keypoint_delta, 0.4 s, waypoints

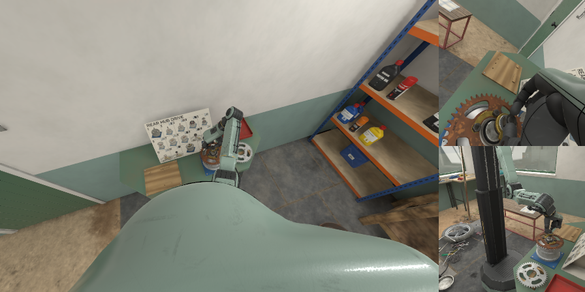R -42 793 494, 0 100 1, -97 0 -22, 7, tips 23 37 129, 25 72 130, 8 54 77, -13 51 68. Base. Head -14 58. Camera 993, 0 84 53, 100 0 0

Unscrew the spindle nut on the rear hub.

R501502501507500497497500499t500499500i500501500m500500500r500500500 B500500500
